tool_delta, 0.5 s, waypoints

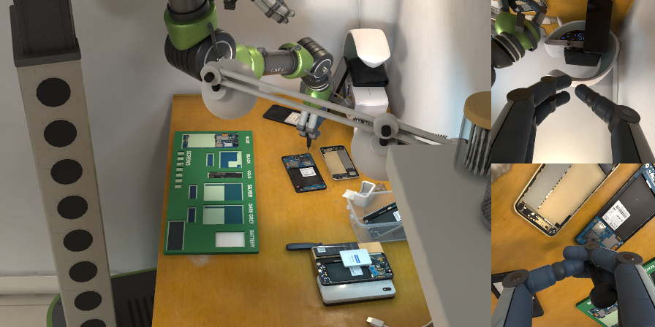R 164 1003 1506, -8 99 -8, -51 -11 -85, 0, tips 0 4 125, 12 -2 128, -12 3 128. L 99 752 1655, 77 64 -8, 8 4 100, 4, tips 0 11 146, 12 -10 147, -12 -10 147. Base. Camera 1054, 0 58 81, 100 0 0

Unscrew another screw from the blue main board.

R500500502500500500500t500514487i500486490m500488492 L500500500500500500501t500501500i500500500m500500500 B500500500
